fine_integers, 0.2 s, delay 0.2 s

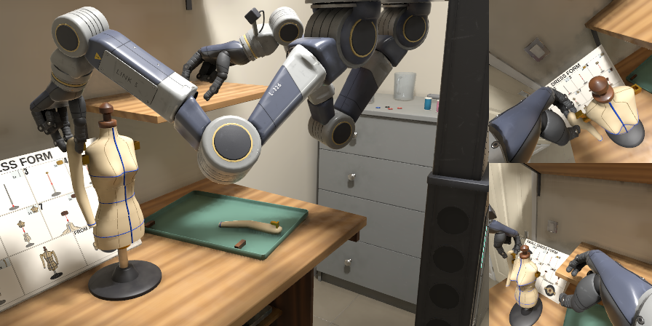R 414 205 406, 26 50 -83, 95 2 31, 43, tips 15 17 124, 23 76 125, 6 76 125, -10 40 66, -22 39 60. L 510 478 334, -2 -5 -100, -99 11 1, 21, tips 15 -27 124, 24 -64 126, 6 -62 125, -10 -43 56, -22 -42 51. Base. Camera -227 1043 560, 51 -81 -30, -85 -52 -3
41450,20463,40551,-19264,-21324,-8552,4338,1482,1746,12446,2334,7597,12516,637,7571,12544,-1014,4030,6611,-2175,3874,5993,50978,47779,33436,20678,-23084,363,2111,1537,-2699,12444,2403,-6435,12550,566,-6185,12523,-1005,-4251,5602,-2187,-4163,5131,0,0,0

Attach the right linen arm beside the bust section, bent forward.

41455,20469,40550,-19266,-21329,-8542,4340,1488,1748,12448,2332,7603,12515,635,7576,12540,-1021,4046,6549,-2151,3876,6004,51066,47912,33150,20579,-23456,96,613,1601,-3729,12220,2289,-5820,12304,565,-5843,12394,-1054,-4204,5642,-2126,-4079,5210,-2,5,0
